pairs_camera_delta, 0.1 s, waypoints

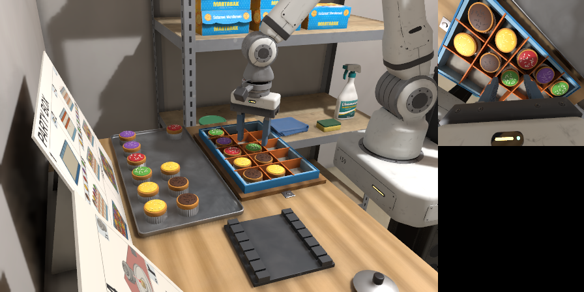R 85 -20 929, -3 88 47, -92 -21 34, 53. Base. Camera 1250, 2 -89 -46

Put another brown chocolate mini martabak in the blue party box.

position x=-76 y=+15 z=-79 rotation rx=+0.0 ry=+0.1 rz=-0.1 | base forward=+0 left=+0 turn_left=+0.0
